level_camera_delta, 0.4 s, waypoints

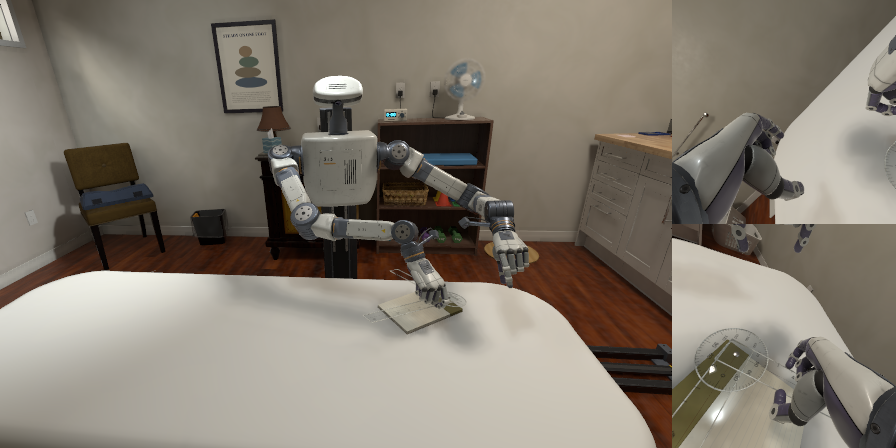R 252 596 847, -1 100 1, 51 1 -86, 22, tips 16 22 107, 17 71 107, 6 45 63, -11 43 56, -22 42 51. L 439 499 804, 3 90 -44, 26 42 87, 51, tips 15 -2 124, 15 -92 125, 6 -43 74, -10 -41 66, -21 -39 59. Base. Camera 649, -1 37 93, 100 4 0

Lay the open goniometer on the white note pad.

R501510499500500500485t500503498i501496499m500500500r500500500l500500500 L500499500500500500499t500499500i500500500m500500499r500500499l500500500 B500500500
